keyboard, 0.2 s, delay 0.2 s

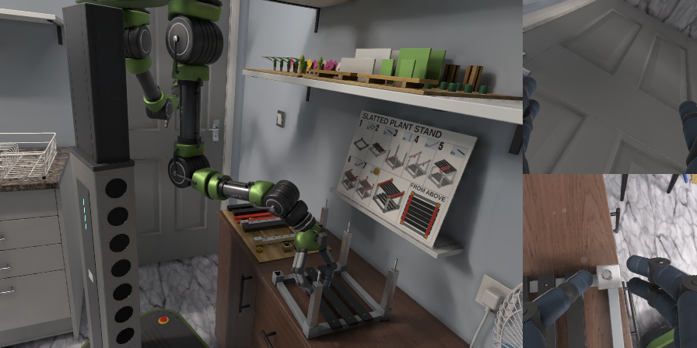R 181 515 694, 16 85 -50, -94 -2 -33, 32, tips 0 -25 145, 12 24 147, -12 24 147. L -469 360 1947, 1 88 48, -74 33 -59, 126, tips 0 75 145, 12 -74 147, -12 -74 147. Base. Camera 1471, 3 32 95, 100 -8 0

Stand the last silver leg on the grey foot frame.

R> a3 r11 w27 q5
